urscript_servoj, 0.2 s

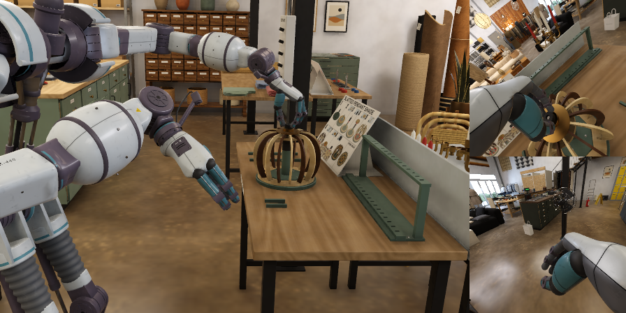R joints 61 56 -59 137 18 -104 136, 607 -224 1063, 53 26 -81, 44 -90 0, 15, tips 21 40 154, 33 75 155, 9 75 155. L joints 109 86 -102 100 75 -47 21, 649 599 1052, -1 2 -100, -100 -2 1, 19, tips 21 -38 153, 34 -77 155, 8 -78 154. Torso joints 531. Base. Camera 826 -1150 1437, -20 94 -29, 98 22 2
servoj([1.0630, 0.9689, -1.0216, 2.3877, 0.3080, -1.8175, 2.3766]) # right
rq_move(223) # right
set_thumb([0.021, 0.040, 0.154]) # right
set_index([0.033, 0.075, 0.155]) # right
set_middle([0.009, 0.075, 0.155]) # right
servoj([1.8949, 1.5010, -1.7790, 1.7500, 1.3099, -0.8239, 0.3722]) # left
rq_move(214) # left
set_thumb([0.021, -0.038, 0.153]) # left
set_index([0.034, -0.077, 0.155]) # left
set_middle([0.008, -0.078, 0.154]) # left
set_torso([0.531])
set_base([0.000, 0.000, 0.0000])

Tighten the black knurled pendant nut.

servoj([1.0642, 0.9702, -1.0201, 2.3888, 0.3090, -1.8179, 2.3765]) # right
rq_move(224) # right
set_thumb([0.021, 0.040, 0.153]) # right
servoj([1.9139, 1.4941, -1.7959, 1.6681, 1.6178, -0.7838, -0.0982]) # left
rq_move(245) # left
set_thumb([0.023, -0.047, 0.150]) # left
set_index([0.033, -0.070, 0.153]) # left
set_middle([0.008, -0.074, 0.152]) # left
set_base([0.000, 0.000, -0.0001])
